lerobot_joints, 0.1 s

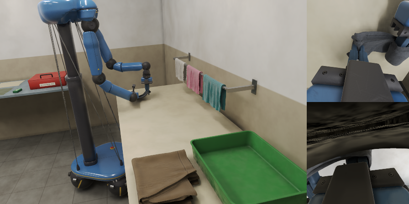R joints -15 -6 62 91 -65 58, 342 64 49, 11 97 -22, -99 11 0, 7. L joints -26 14 79 0 -95 -81, 468 25 80, -3 2 -100, -95 30 4, 7. Torso joints 787. Base. Camera 159 -1850 702, 17 92 -36, 97 -21 -7
{"right_j1.pos": -15.0, "right_j2.pos": -5.6, "right_j3.pos": 61.9, "right_j4.pos": 90.8, "right_j5.pos": -65.1, "right_j6.pos": 58.5, "right_grip.pos": 7, "left_j1.pos": -26.3, "left_j2.pos": 13.8, "left_j3.pos": 78.6, "left_j4.pos": -0.1, "left_j5.pos": -94.6, "left_j6.pos": -81.1, "left_grip.pos": 7, "t1.pos": 786.9, "forward.pos": 0.0, "left.pos": 0.0, "turn_left.pos": 0.0}

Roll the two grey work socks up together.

{"right_j1.pos": -15.0, "right_j2.pos": -5.5, "right_j3.pos": 61.9, "right_j4.pos": 90.8, "right_j5.pos": -65.1, "right_j6.pos": 58.4, "right_grip.pos": 2, "left_j1.pos": -25.3, "left_j2.pos": 11.6, "left_j3.pos": 84.0, "left_j4.pos": 0.2, "left_j5.pos": -97.2, "left_j6.pos": -80.5, "left_grip.pos": 6, "t1.pos": 786.9, "forward.pos": 0.0, "left.pos": 0.0, "turn_left.pos": 0.0}
